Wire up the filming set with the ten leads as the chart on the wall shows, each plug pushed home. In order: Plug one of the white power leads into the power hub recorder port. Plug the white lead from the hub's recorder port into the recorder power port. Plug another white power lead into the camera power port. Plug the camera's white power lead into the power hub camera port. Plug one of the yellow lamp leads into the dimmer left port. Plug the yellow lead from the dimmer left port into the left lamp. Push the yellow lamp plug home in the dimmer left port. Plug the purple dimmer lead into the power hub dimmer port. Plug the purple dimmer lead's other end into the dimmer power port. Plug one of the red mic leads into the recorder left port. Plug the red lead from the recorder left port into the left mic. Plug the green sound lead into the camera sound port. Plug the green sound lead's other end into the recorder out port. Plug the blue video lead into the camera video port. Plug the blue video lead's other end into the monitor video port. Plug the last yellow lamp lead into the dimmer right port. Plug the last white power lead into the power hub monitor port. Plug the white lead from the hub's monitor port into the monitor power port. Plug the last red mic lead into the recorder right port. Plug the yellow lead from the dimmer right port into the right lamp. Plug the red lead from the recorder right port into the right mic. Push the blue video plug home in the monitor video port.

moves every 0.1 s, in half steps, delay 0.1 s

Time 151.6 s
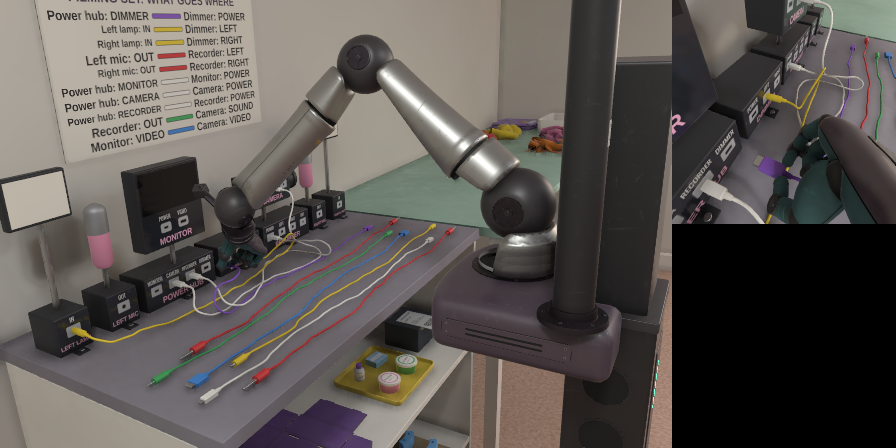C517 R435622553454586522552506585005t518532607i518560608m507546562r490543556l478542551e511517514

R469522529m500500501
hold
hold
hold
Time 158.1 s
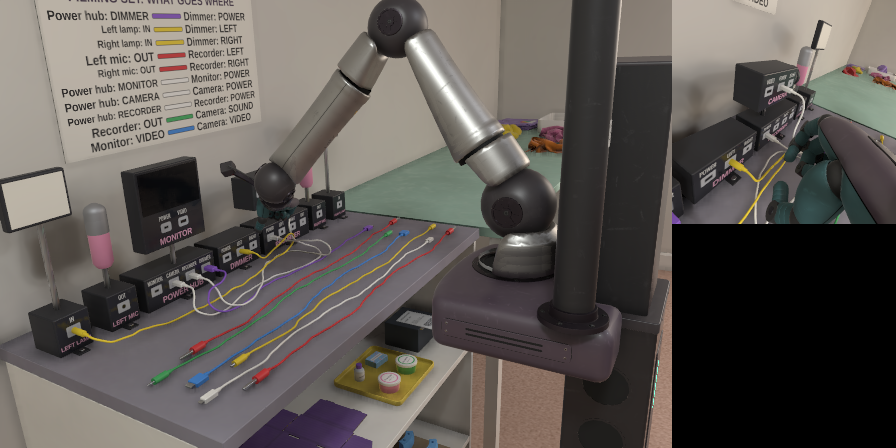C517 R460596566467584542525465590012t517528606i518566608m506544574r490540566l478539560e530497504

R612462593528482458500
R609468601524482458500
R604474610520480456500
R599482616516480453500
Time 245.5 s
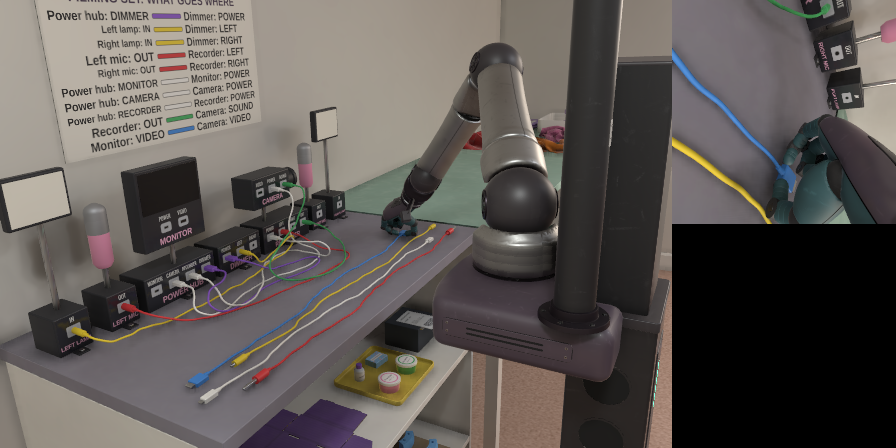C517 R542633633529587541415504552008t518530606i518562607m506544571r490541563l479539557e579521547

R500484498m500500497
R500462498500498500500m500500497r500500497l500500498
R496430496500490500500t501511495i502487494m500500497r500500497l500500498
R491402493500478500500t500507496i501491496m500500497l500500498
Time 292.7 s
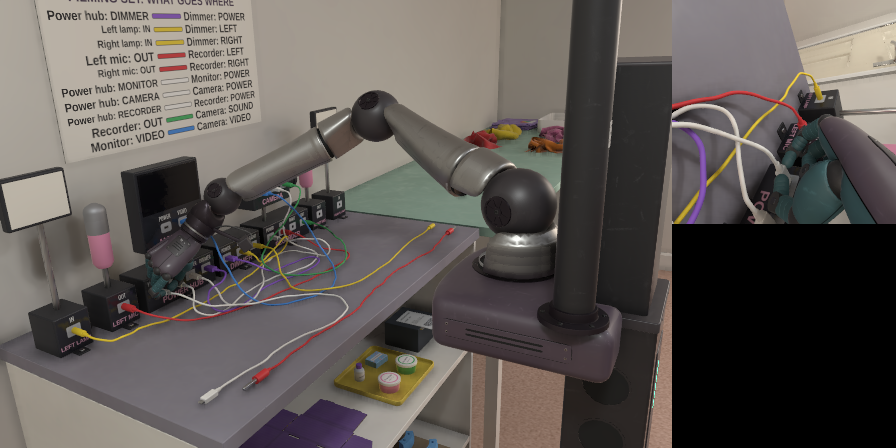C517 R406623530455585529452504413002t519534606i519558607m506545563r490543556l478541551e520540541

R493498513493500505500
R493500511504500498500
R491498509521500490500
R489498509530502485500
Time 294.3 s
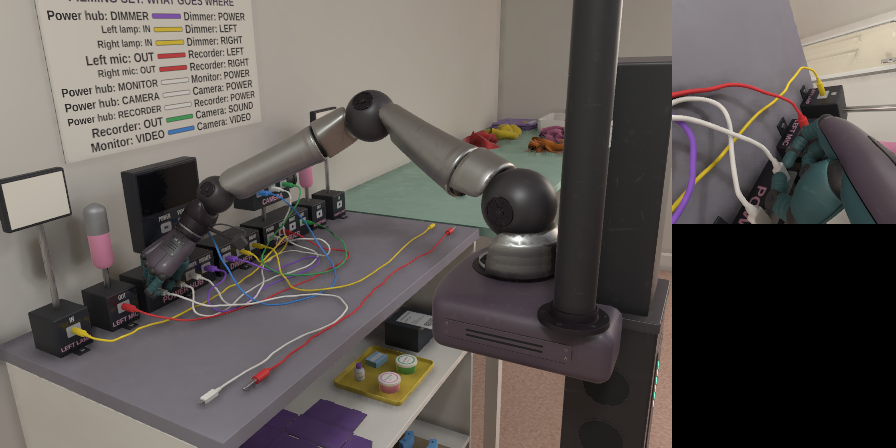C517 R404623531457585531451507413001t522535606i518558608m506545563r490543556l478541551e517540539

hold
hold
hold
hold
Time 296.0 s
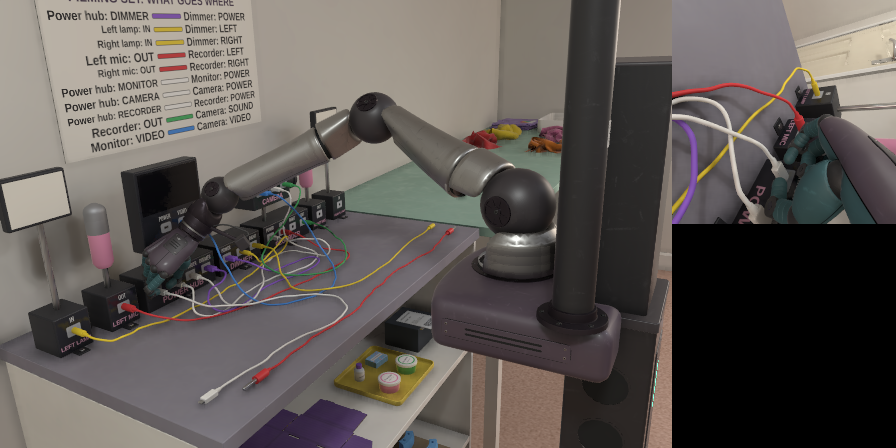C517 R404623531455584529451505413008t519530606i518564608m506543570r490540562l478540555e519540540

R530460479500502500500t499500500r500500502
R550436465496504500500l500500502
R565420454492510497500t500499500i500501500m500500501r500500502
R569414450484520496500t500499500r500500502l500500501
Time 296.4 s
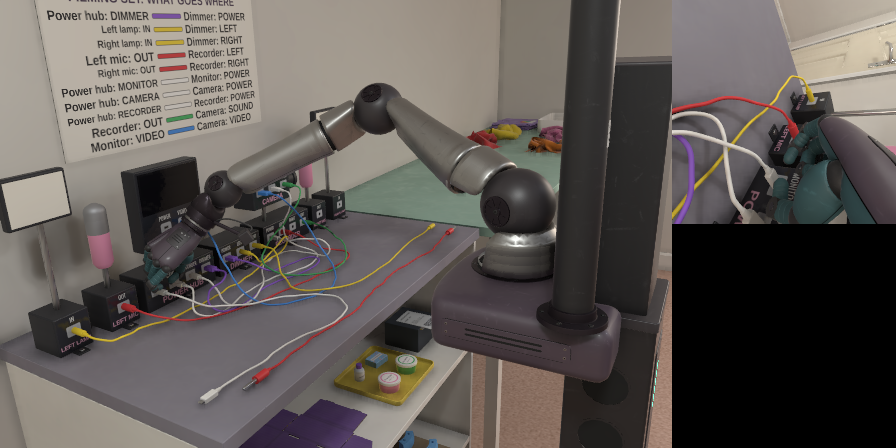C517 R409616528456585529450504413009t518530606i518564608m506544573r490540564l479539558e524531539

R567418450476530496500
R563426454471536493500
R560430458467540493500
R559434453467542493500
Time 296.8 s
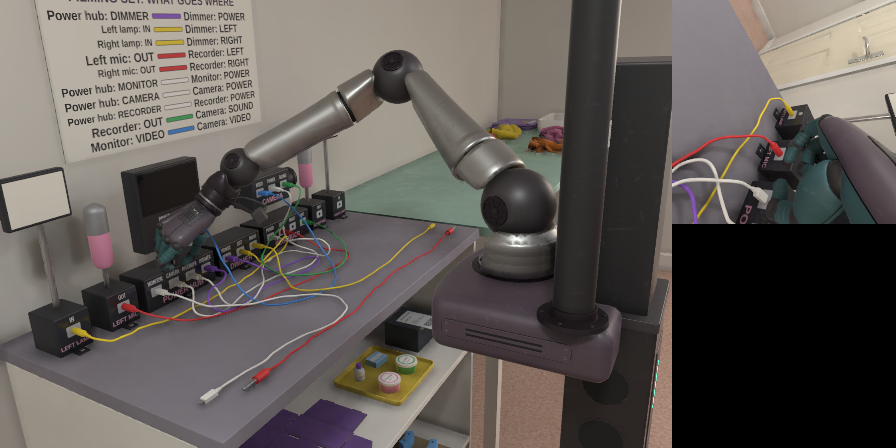C517 R419604520462589525438495422010t518530606i518565608m506544574r490540566l478539559e533517534

R557438449465542493500
R556446441466542495500
R554454435464542495500
R551466427466542495500
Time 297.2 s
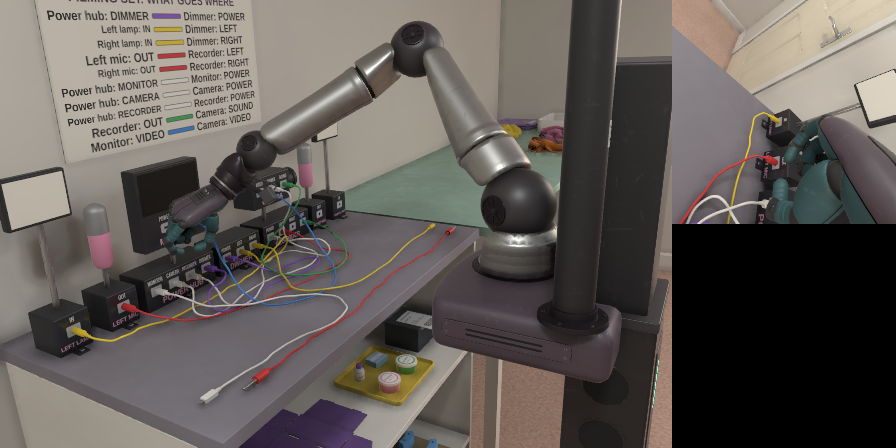C517 R427595511469594516422485440010t518530606i518565608m506544574r490540566l479539559e541505527

R548476418467542493500
R544488414467542493500
R539498411467542493500
R535510411467542493500
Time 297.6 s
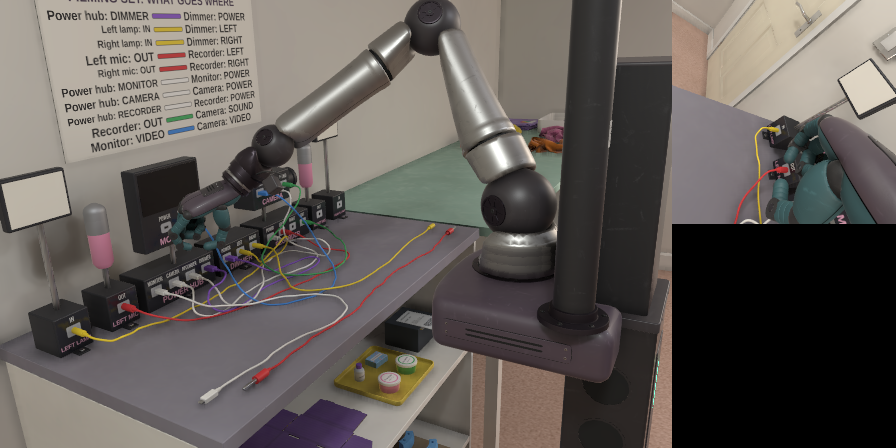C517 R435591498475597505410478462010t518530606i518565608m506544574r490540566l479539559e544497517

R531518409466542495500
R529524408466542495500
R527526408466542495500
R525526410467542493500e474492455
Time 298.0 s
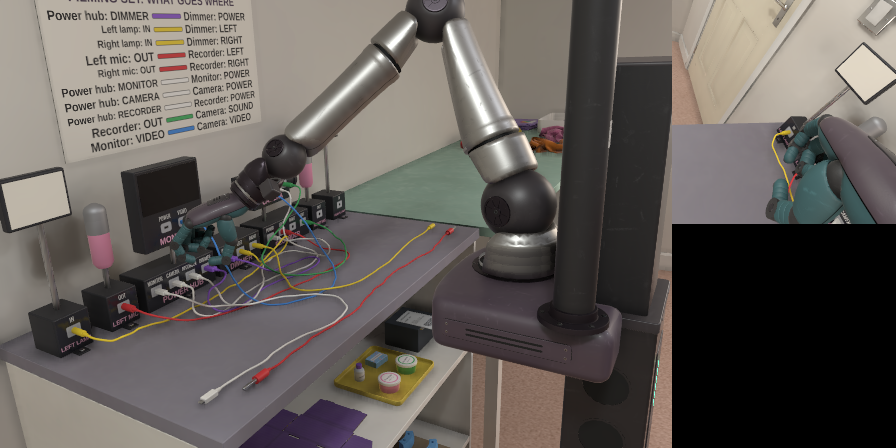C517 R439594483477597492404476488010t518530606i518565608m506544574r490540566l479539559e542493508

R525528410467542493500e469496463
R524534412467542493500e462504474
R526540414466542495500e454512482
R524550418466542495500e442526495
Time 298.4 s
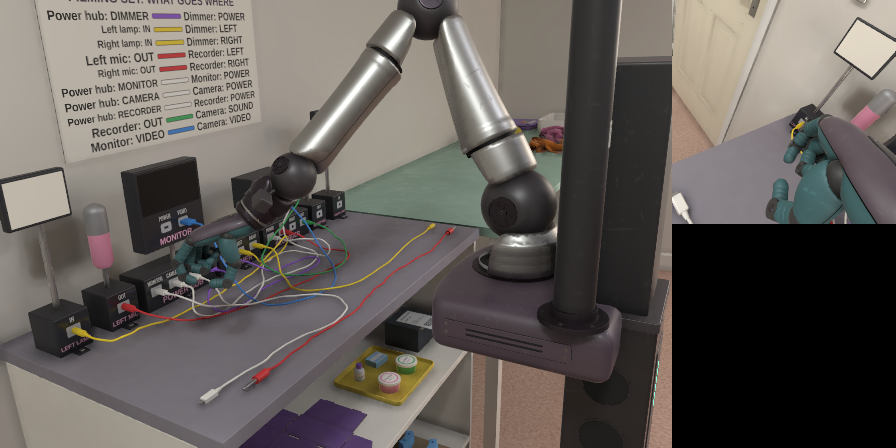C517 R442599469477595480403480514010t518530606i518565608m506544574r490540566l479539559e536493503

R523558424466542495500e431538507
R520566434466542495500
R517576443467540493500
R514592455470536495500
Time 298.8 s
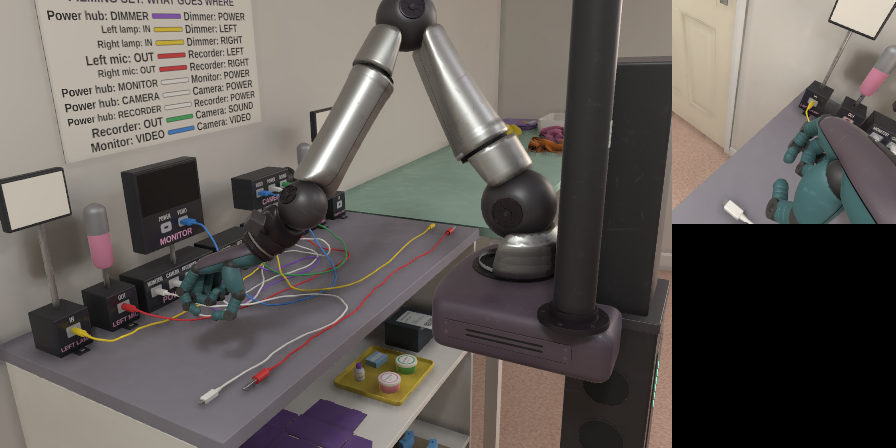C517 R445608457474591468409487539010t518530606i518565608m506544574r490540566l479539559e525500505

R511604467474530496500
R510600481482522498500
R507586489490512499500
R504556496
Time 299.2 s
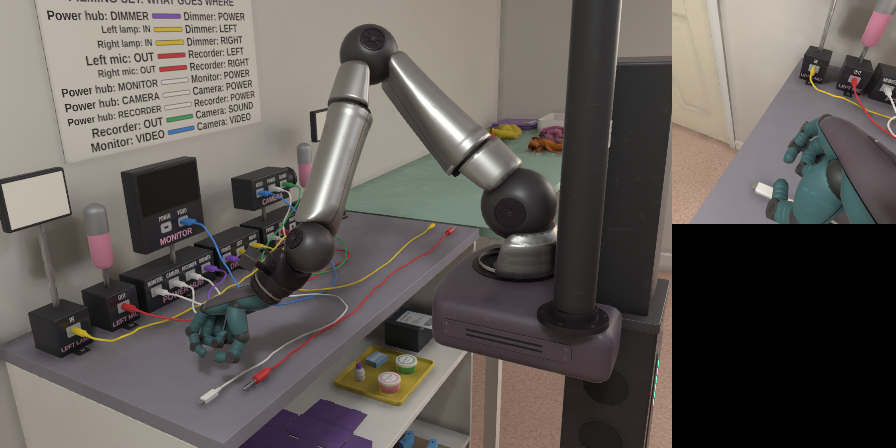C517 R446623451470587461416496554010t518530606i518565608m506544574r490540566l479539559e511515509

hold
hold
hold
hold
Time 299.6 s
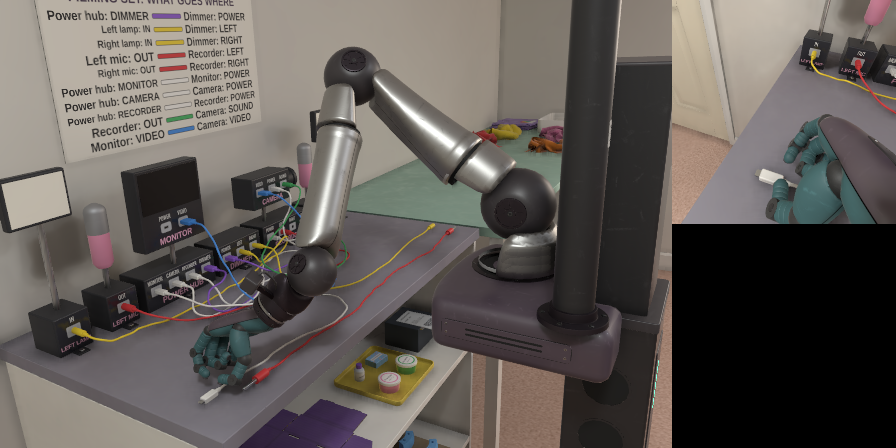C517 R446629451470587460417496555010t518530606i518565608m506544574r490540566l479539559e508519510

R502512500
R502524500
R502530500
R502530500t500505500i501495500
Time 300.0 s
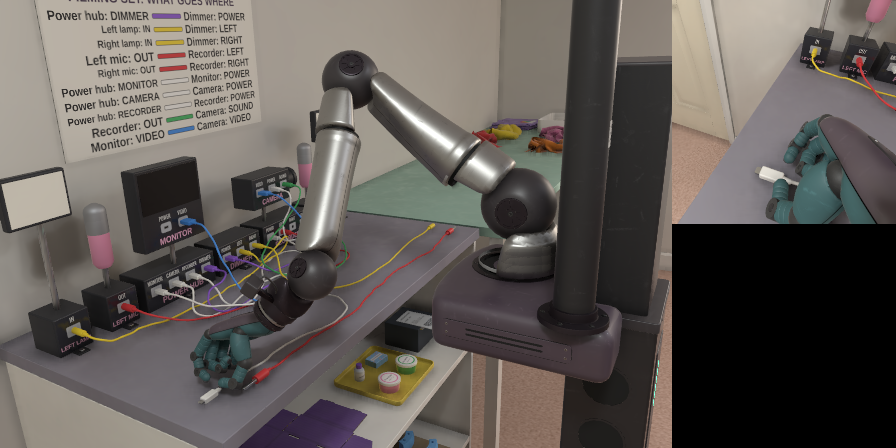C517 R446631451470587460416496555010t518529606i518565608m506544574r490540566l479539559e506521510

R502522500500498500500e485528511
R502516500i500495500e489522509
R502508500i500495500
Rt500496500i500499500
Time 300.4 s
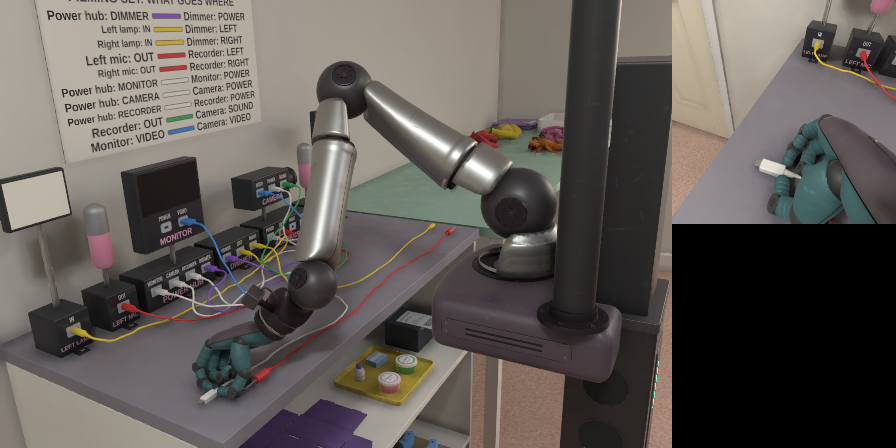C517 R446634451470587460416496554002t518534606i518560608m506544574r490540566l479539559e504524511

Rt500501498i501495497m500500499r500500499
Rt500507496i502491494m500500497r500500497l501501498
Rt500512495i502488493
Ri502489494m500500497r500500497l501501497
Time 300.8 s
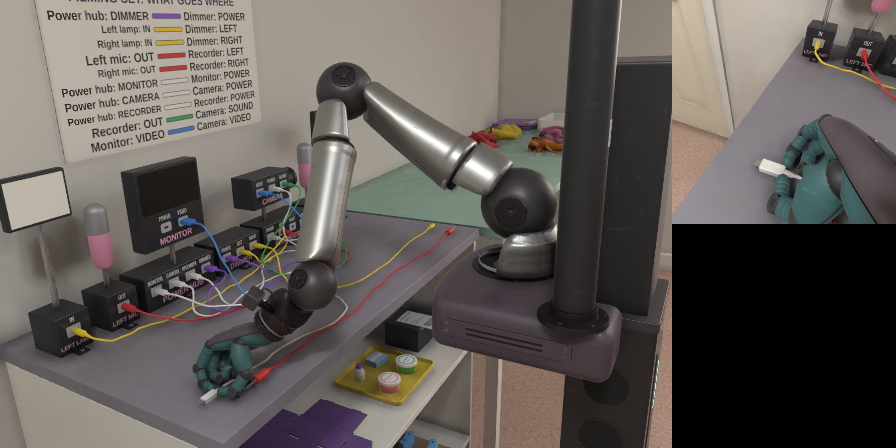C517 R446635451470587460416496554002t519534605i518558607m506544572r490540564l479540558e504525512

R502498500t500513494i502487493m500500497r500500497
R502482500m500500497l500500498
R502458500498502500500m500500497r500500497l500500498
R502424502496512502500
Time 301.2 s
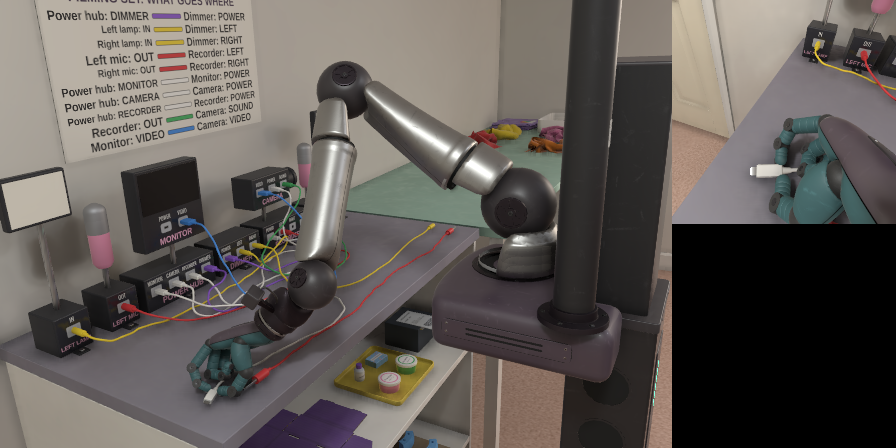C517 R446633451471587460416497554000t516535606i527556607m506544568r490540561l479540555e505523511

R501394506492522503500t503509496i493493496m500500497r500501497l500501498
R500376520489534505500t503505498i492496498m500500497r500501497l500501498
R499370534485540507500i494495497m500500497l500501498e590406482
R493376558485546507500t502506497i499492495m500501498r500501498l500501498e594414487
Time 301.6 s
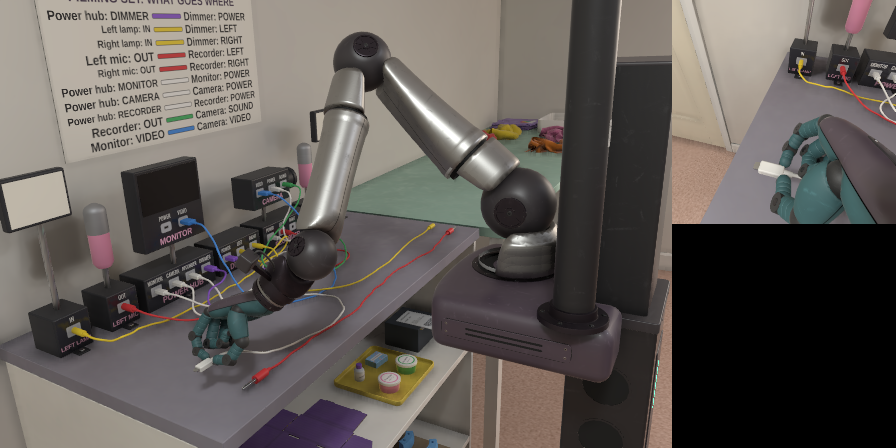C517 R445616453463584461425498566001t517534606i519558608m507544564r490541557l478541552e516509508

R489390577485548505500t501508495i502490494e593426493
R483410597486550501500t500510494i502489493m500501499r500501499e583440494
R482428609488552499500t499506497i500492496r500501499e571456497
R479442615490552497500t499505497i500493496
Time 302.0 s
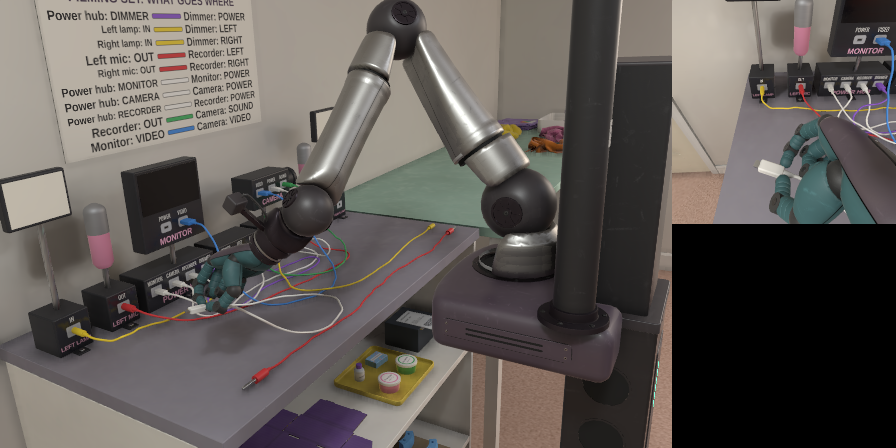C517 R442600467452580466445502583002t517534606i519557608m506545563r490542556l478542551e529498507

R479452617492552497500
R479458617494552495500
R481462615497552494500
R481464611499552492500
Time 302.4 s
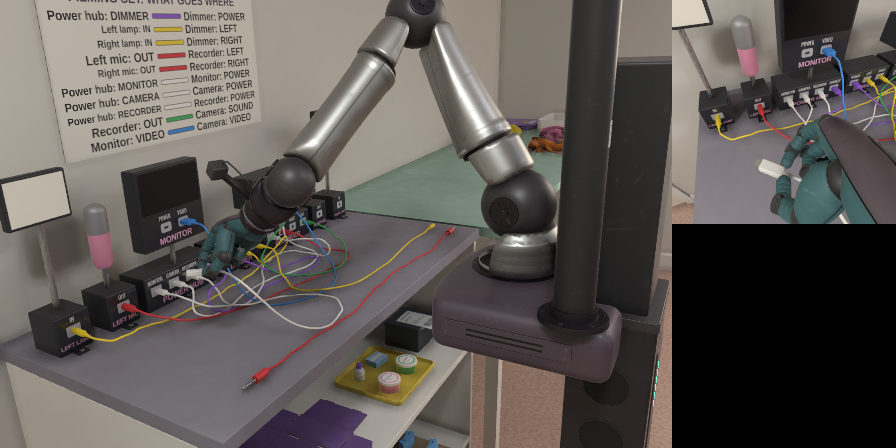C517 R439594485445580477470507595002t516534606i519557608m506545563r490543556l478542551e535496507

R482466607499552492500
R482466603501552492500
R480468601503552490500
R479472598505552490500
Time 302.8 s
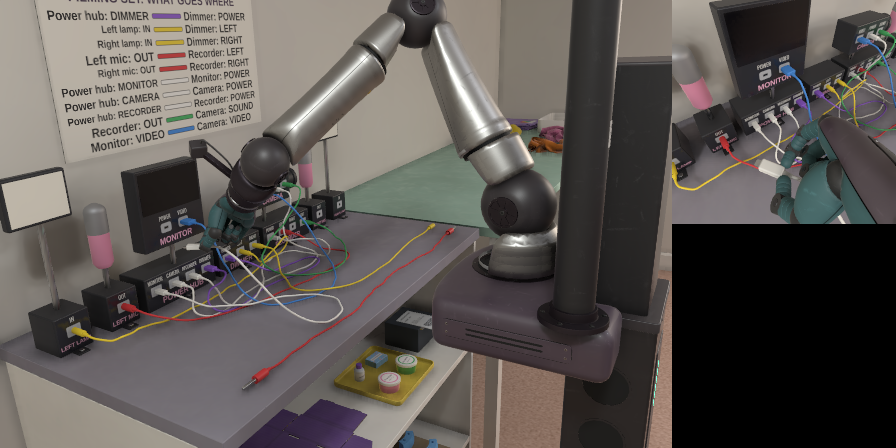C517 R435588502445583492498508600002t516534606i519557608m506545563r490543556l478542551e534496507

R477476596507552491500
R475482596509552491500
R471488592509552491500
R466500587509552491500
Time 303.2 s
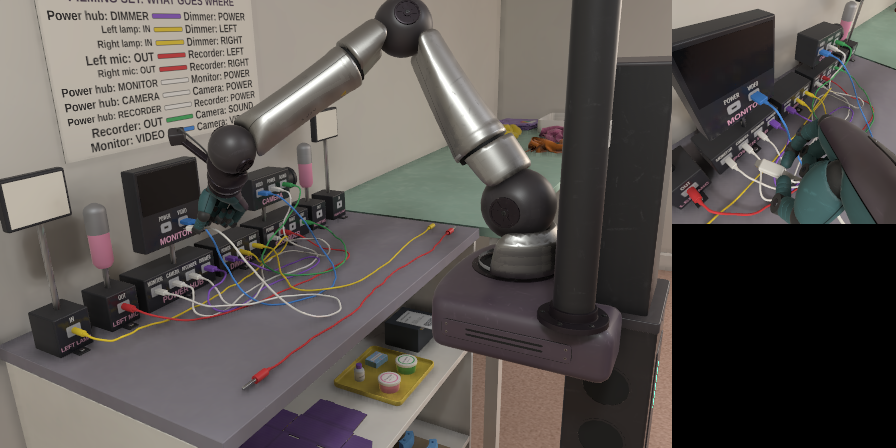C517 R432585518450586510526504597002t516534606i519557608m506545563r490543556l478542551e527501509

R458512582509552493500
R447530575511546493500
R439542571509538495500
R440542559506524497500t499506497i501492495
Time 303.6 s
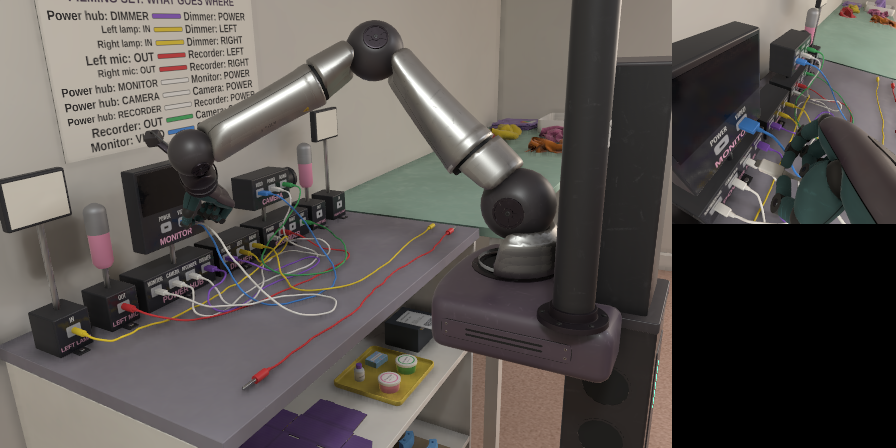C517 R424589531458587526550498587002t516534606i519557608m506545563r490543556l478542551e513512509

R449534545t500505497i501493496
R467518529t499507497i501491495
R484508517t500505497i501493496
hold
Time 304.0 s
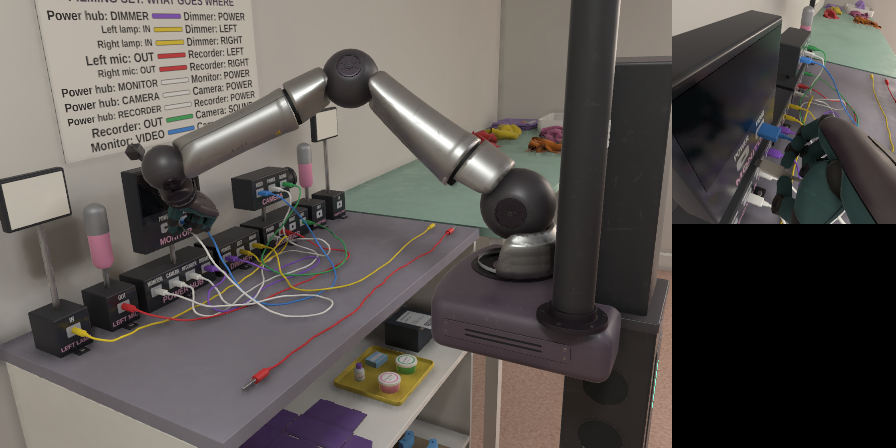C517 R417593537461587530554496584002t515534606i519557608m506545563r490543556l478542551e507520509

hold
hold
hold
hold
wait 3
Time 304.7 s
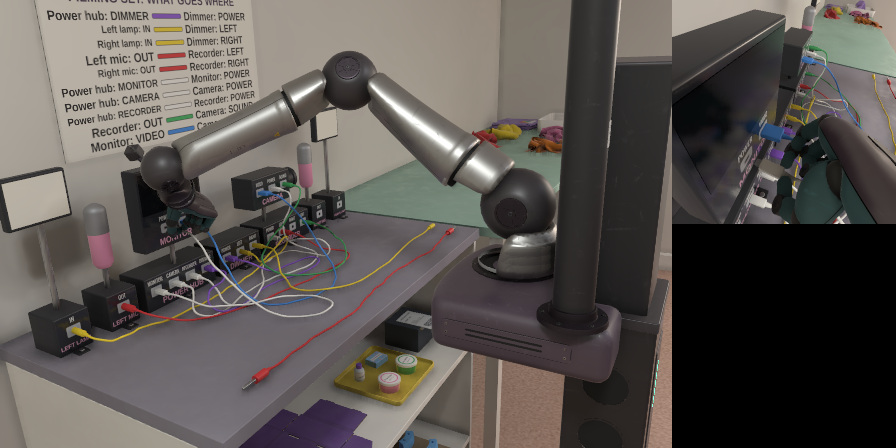C517 R417594537460587530554496584002t515534606i519557608m506545563r490543556l478542551e506520509

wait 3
R502498502498496504500
R499498506495490506500
R499496508493486509500
R499496510493484509500
R497496508493488507500
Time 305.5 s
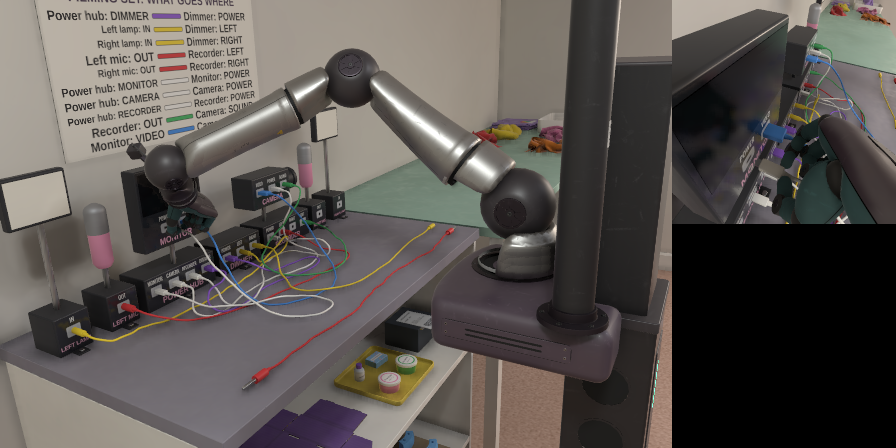C517 R417593538456586526550500586002t515534606i519557608m506545563r490543556l478542551e509518512

R495498508
R493496507
R493498507
R495498506
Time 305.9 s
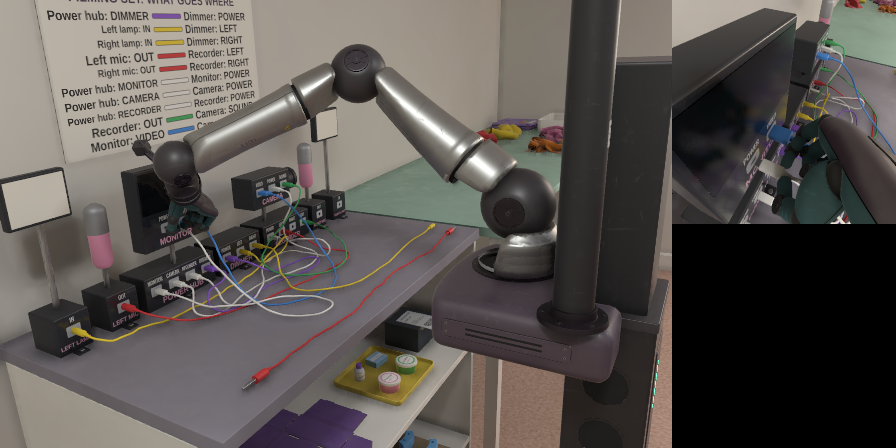C517 R415593538453586522546503589002t515534606i519557608m506545563r490543556l478542551e510518513

hold
Rt501507496i501492496
Rt501508495i501490494
Rt501510495i501489494
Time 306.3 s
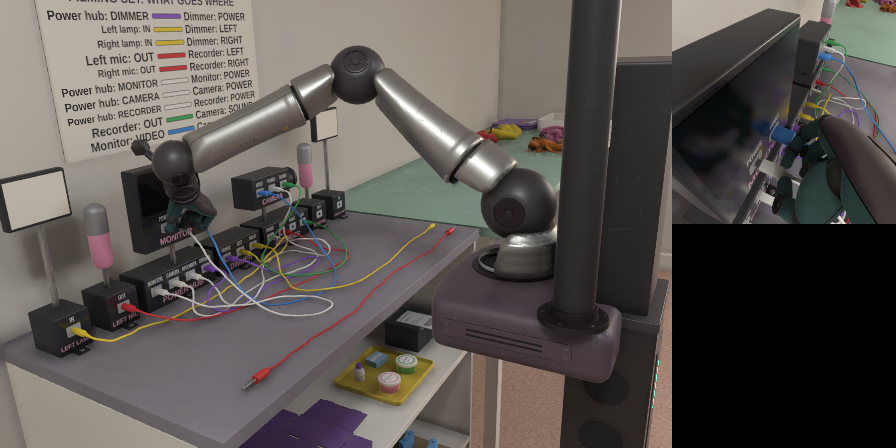C517 R415593539453586522546503589002t514534606i519557608m506545563r490543556l478542551e510518513

Rt501511494i502488493
Rt502513493i503486491
R500498502t502513492
R498498504
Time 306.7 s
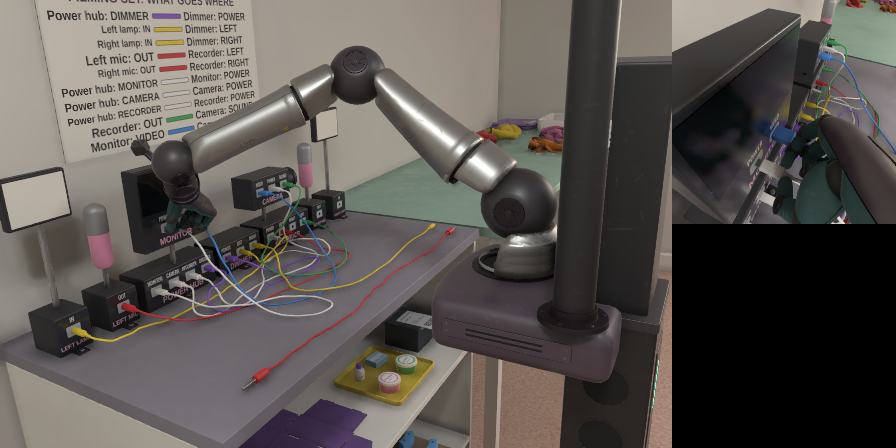C517 R415593539453586522546503589002t514534607i519557608m506545563r490543556l478542551e510518513

R496498504t502513492
R495498506
hold
hold
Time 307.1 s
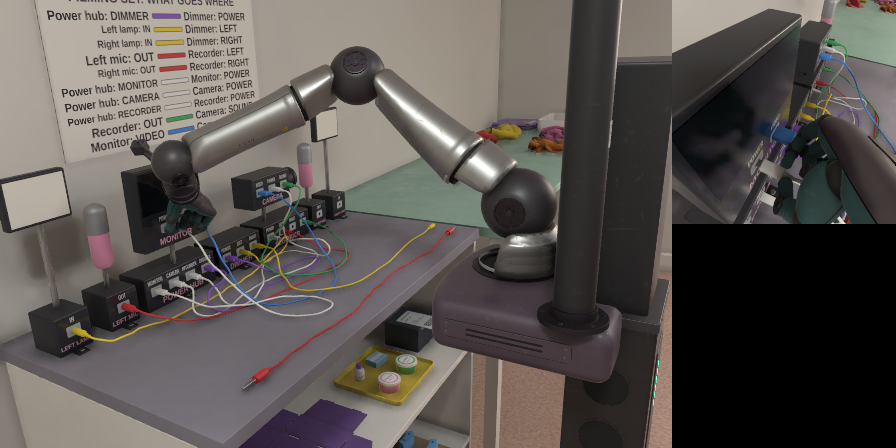C517 R415593539453586522546503589002t513534607i519557608m506545563r490543556l478542551e510519513

hold
R495498506t503520487i504480485
R493498505t505524483i505476481
R491496507t505525482i505476480
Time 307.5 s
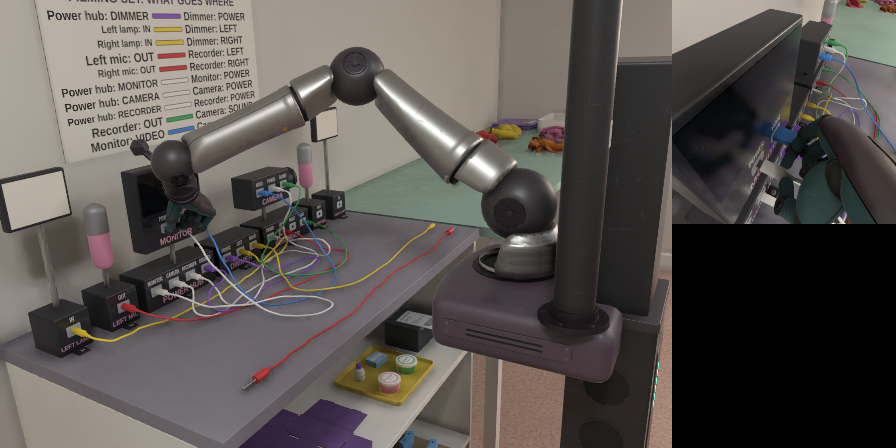C517 R414593539453586522547503588002t512534607i519557608m506545563r490543556l478542551e509519513

R489496507t505526481i505475479
R487496509i505475480
R485498511
R483498510
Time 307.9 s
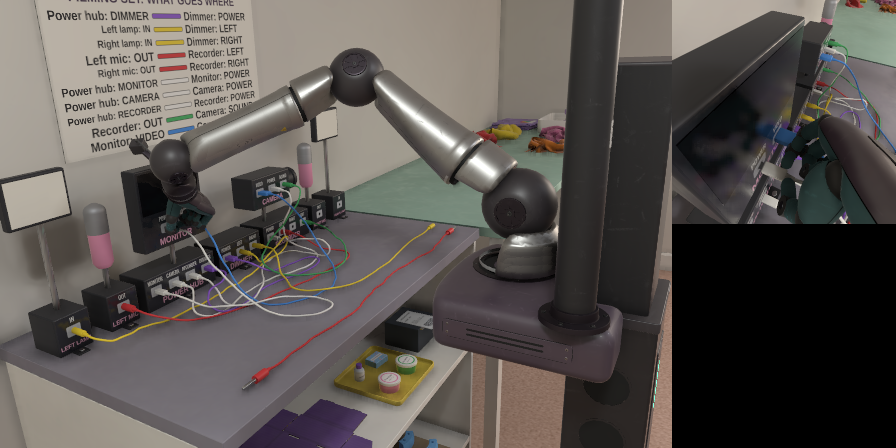C517 R414593540453586522547503588001t508535607i519557608m506545563r490543556l478542551e509519513

R483500510t512526480i505475481
R485498509
hold
hold
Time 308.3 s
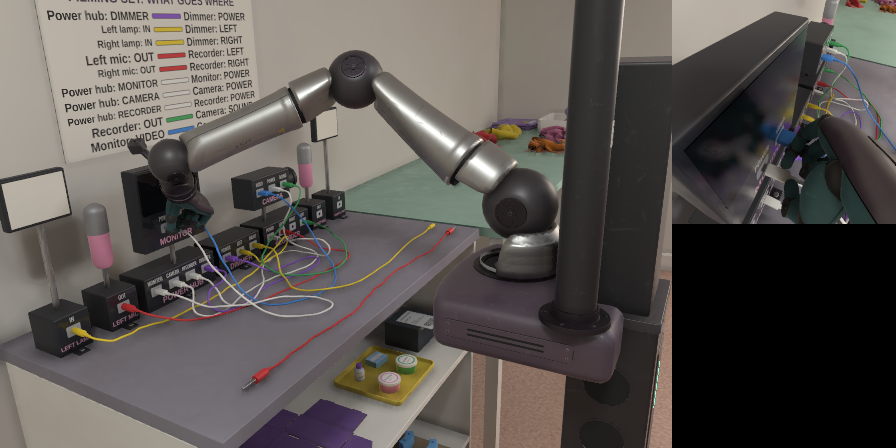C517 R413593540454586522547503588001t506535607i519557608m506545563r490543556l478542551e508520513

hold
R491500505
R496500502
R496500504491500507500
R496500504483500512500
R495498506474500518500
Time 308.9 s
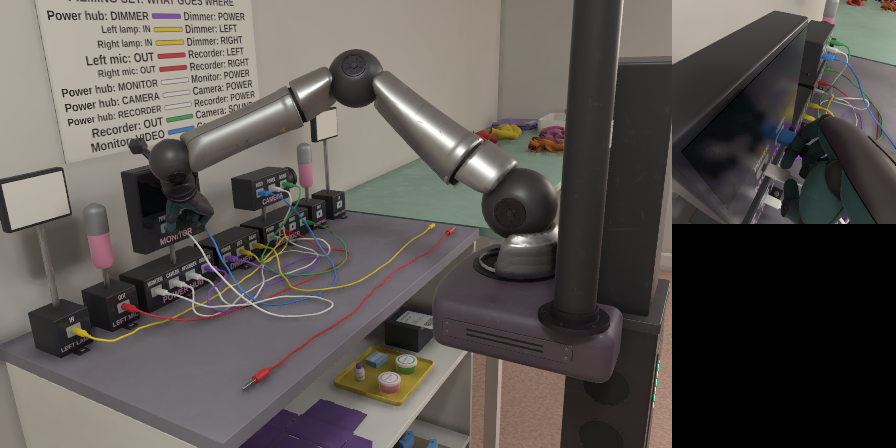C517 R413593540451585519547507588001t506535607i519557608m506545563r490543556l478542551e510519514

R493500505472498517500
R493500505
R491502505
R491502505504500496500i505477483
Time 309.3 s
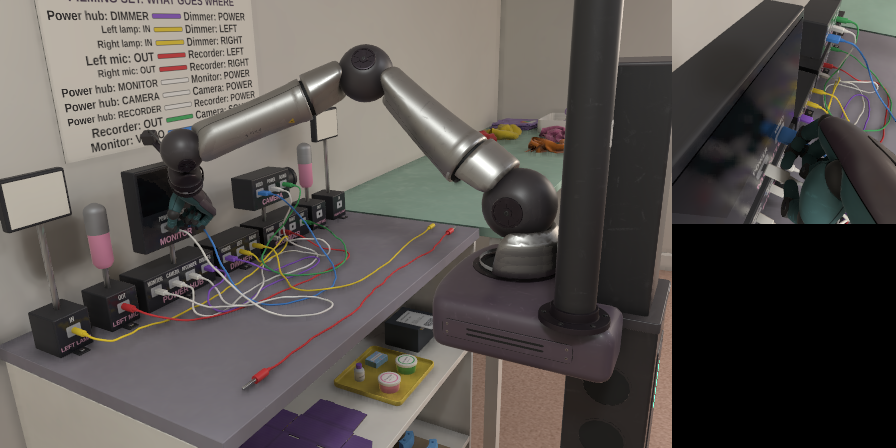C517 R413593540445583509545520587001t506535608i519556607m506545563r490543556l478542551e514518518

R490502503519500488500t515529478i505474482
R490502503532500481500
R488500503538500478500
R488500503538500476500
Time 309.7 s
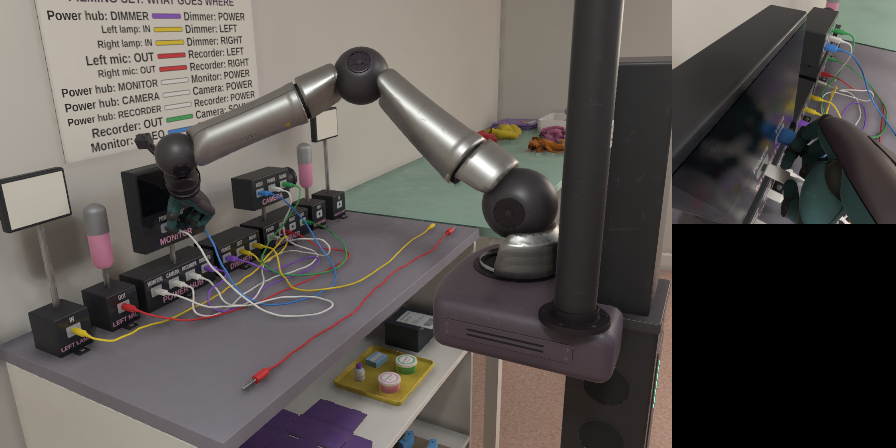C517 R413593540452585520546506589001t506535608i519556608m506545563r490543556l478542551e509519514

R488498503536500479500i506474480
R487498505519500490500
R487498507500500502500
R489500509485500511500i507473478
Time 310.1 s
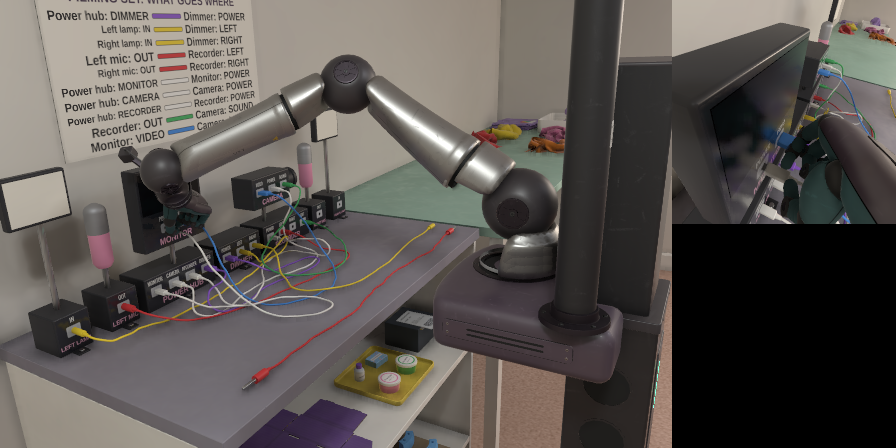C517 R413593540459586531546491588001t506535607i518557609m506545563r490543556l478542551e505522510

R489500511479500514500
R489500509483498512500
hold
hold
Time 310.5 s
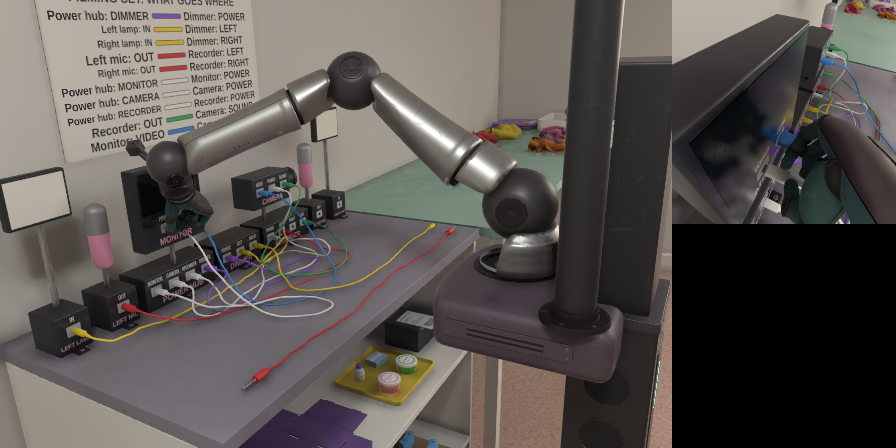C517 R413593541454586523547502588001t506536607i518557609m506545563r490543556l478542551e508520513

hold
hold
R486496501
R484494500
R484494502
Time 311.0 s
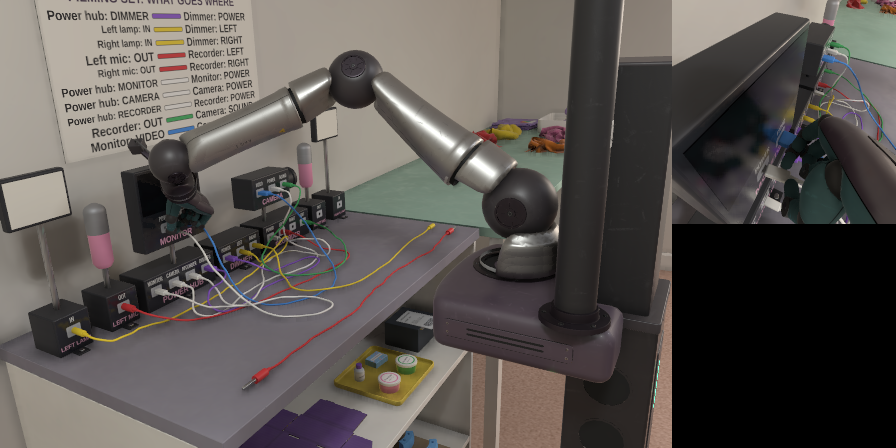C517 R413593541453586522547503588000t506536607i518557609m506545563r490543556l478542551e508520513

R485494505
R484494504
R484498502500500500500
Rt514527481i507472477
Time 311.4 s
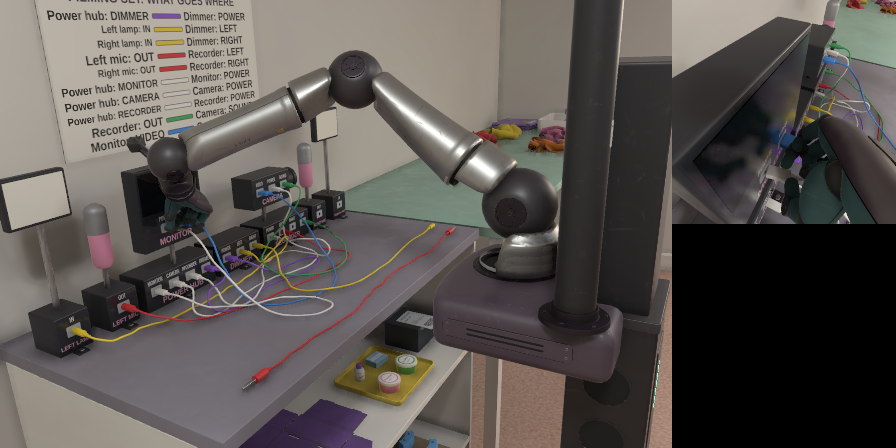C517 R412592541453586522547503588000t507537606i518558610m506545563r490543556l478542551e508520513

R486502503
hold
R485502505
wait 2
R494500501t511521487i505476484
R502498500t504508497i502491496
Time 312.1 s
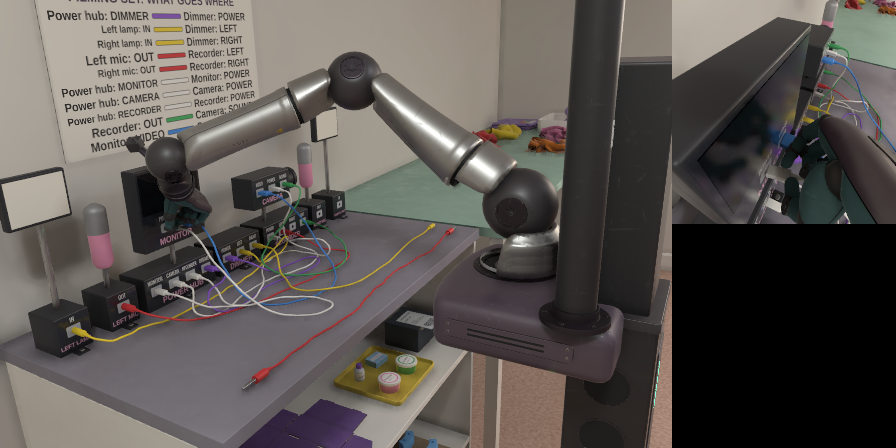C517 R412592541454586523547502588000t507537605i518559610m506545563r490543556l478542551e508521513

R504500498t500499500i500501500
R506500497t499497500i499503500
R509504493t500495500i499506500
R513508491t505492502i499507499m500499505r500500503l500498504
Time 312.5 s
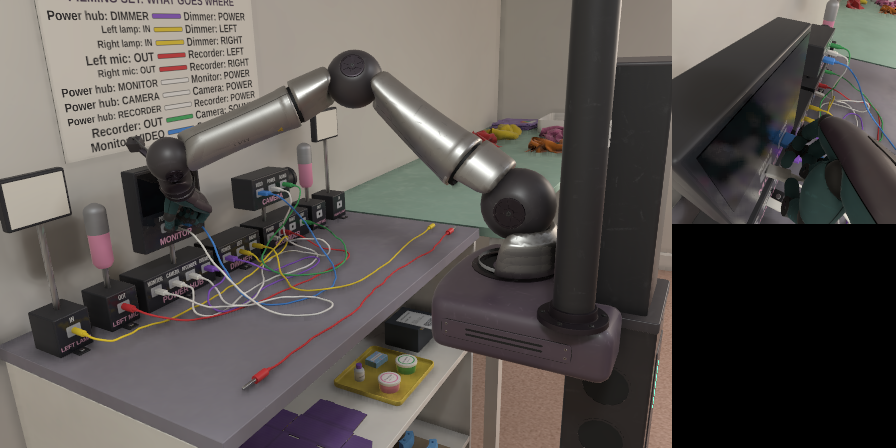C517 R412592541453586522547503588003t506535605i518560610m506545563r490543556l478542551e509520513

R517510486t508496501i500503498m500499506r500499504l500499503
R519512486t508499500i500501498m500500506r500498507l501498506
Rt506501500m500500506r500499504l501500503
R511506495m500499505r499500504l500500503
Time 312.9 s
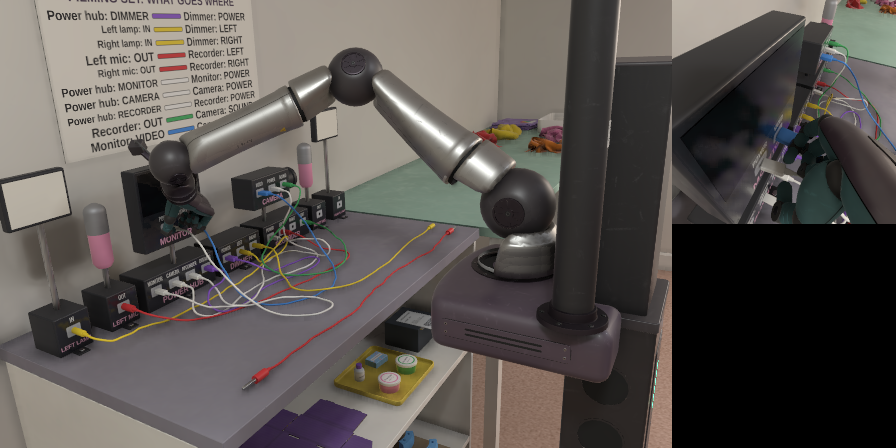C517 R414594539453586522546502589009t515530606i518564608m506544569r490541562l478540556e509518513

Ri500499500r500500502l500500502
Rt501500500i500499500m500500502r500500502
Rr500500502
Rl501500501
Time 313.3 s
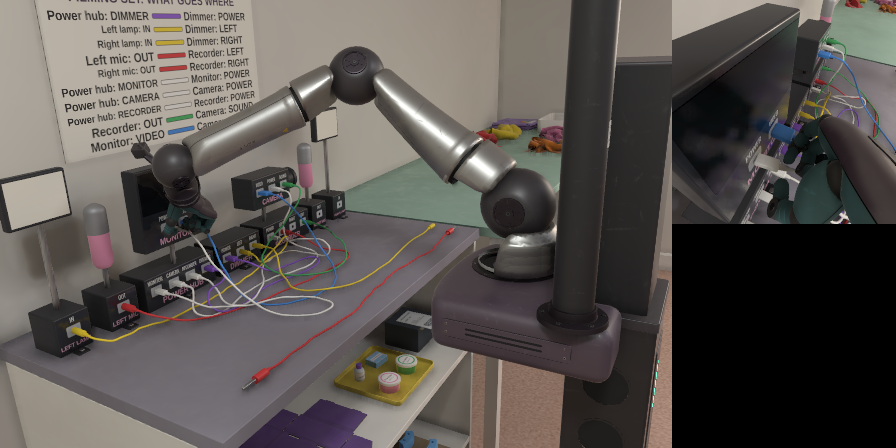C517 R415594538453586522547503588008t517530607i518564608m507544574r490541566l479540559e510518513

Rr500499501
R504498502
R505498507t500505500i500495500
R507498507
Ri501495500
Ri501495500
